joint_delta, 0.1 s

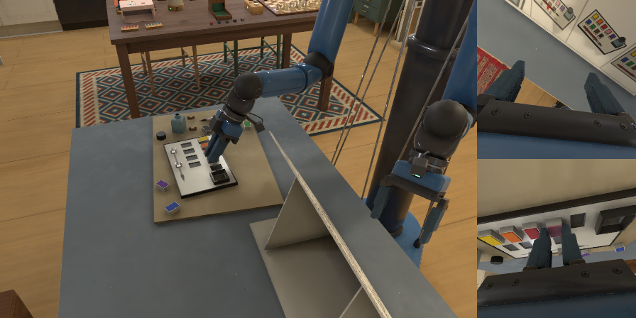R joints -13 11 94 -12 -78 25, 601 -144 859, 48 -10 -87, 21 98 0, 20. L joints 21 -9 130 0 -91 167, 435 353 929, 47 18 -87, 17 -98 -11, 94. Torso joints 690. Base. Camera 981 619 1505, -41 -67 -62, -85 53 -1

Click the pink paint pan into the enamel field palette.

R501500480499519504480 L498502497498500502500 B500500500
